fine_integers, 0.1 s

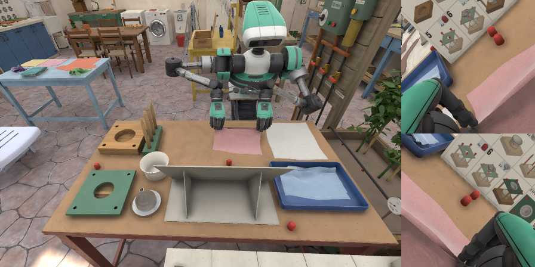R 476 -232 81, 2 0 -100, 100 8 2, 0, tips 16 33 124, 19 48 125, 3 46 126, -13 47 121, -28 49 109. L 480 -34 80, 3 1 -100, -99 16 -2, 2, tips 14 -37 124, 19 -50 125, 4 -58 124, -13 -47 122, -28 -49 109. Base. Camera 1271 -289 696, -77 -5 -63, -3 100 -3
47589,-23215,8132,21220,22910,208,0,1604,3268,12384,1916,4777,12459,324,4625,12556,-1272,4662,12140,-2756,4865,10935,48009,-3374,8039,-20253,23707,-177,204,1380,-3676,12352,1895,-4985,12524,393,-5776,12365,-1270,-4748,12178,-2780,-4916,10940,0,0,0

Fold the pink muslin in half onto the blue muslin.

48049,-23028,10883,21108,22924,351,0,1703,4668,11886,1939,3770,12047,459,4158,12248,-1271,4738,12141,-2744,4899,10935,48329,-3155,10765,-20135,23745,-281,0,1678,-5079,11853,1972,-3661,12029,391,-5769,12367,-1270,-4787,12178,-2766,-4960,10940,2,-2,2
